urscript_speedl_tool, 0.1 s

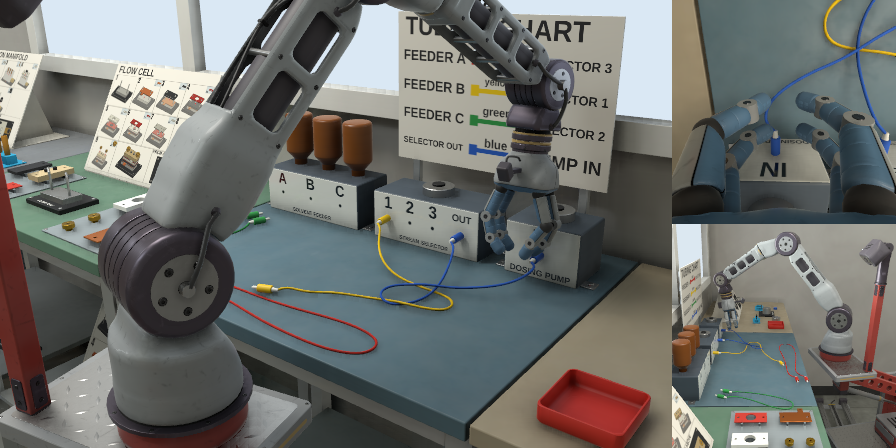R 270 432 1032, -11 98 -15, -79 0 61, 24, tips 18 -20 147, 18 20 147, -18 20 147, -18 -20 147. Base. Camera 512, -1 35 94, 100 3 0

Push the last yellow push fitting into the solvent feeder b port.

speedl(in_tool([0.122, 0.185, 0.000, 0.12, 0.06, -0.87]), a=5)
rq_move(207)
set_thumb([0.000, 0.000, 0.000])
set_index([0.000, 0.000, 0.000])
set_middle([0.000, 0.000, 0.000])
set_ring([0.000, 0.000, 0.000])
set_base([0.000, 0.000, 0.00])
